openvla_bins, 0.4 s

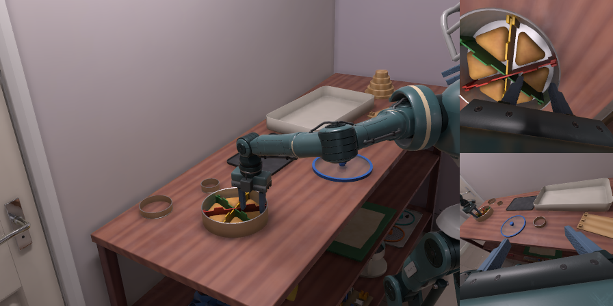R 788 -274 1772, -84 38 39, 26 -36 90, 110. L 69 164 1486, 6 90 44, 90 14 -41, 51. Base. Camera 864, -7 -89 -44

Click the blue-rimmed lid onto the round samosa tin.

128 128 128 128 128 128 255 127 116 123 128 127 127 119 128 128 128
